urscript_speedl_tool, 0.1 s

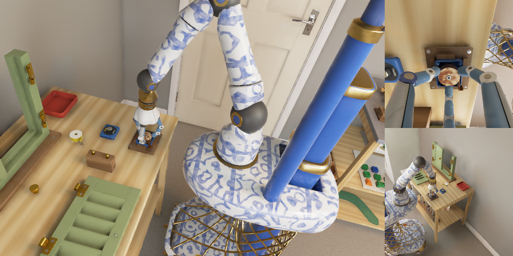R -65 783 774, 0 100 2, 74 2 -67, 40, tips 0 -28 147, 25 14 146, -24 14 146. Base. Camera 823, 10 68 73, 99 -14 0

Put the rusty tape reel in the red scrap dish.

speedl(in_tool([0.000, 0.000, 0.000, 0.00, 0.00, 0.00]), a=5)
rq_move(210)
set_thumb([0.000, 0.000, 0.000])
set_index([-0.010, -0.001, -0.009])
set_middle([0.000, 0.000, 0.000])
set_base([0.000, 0.000, 0.00])
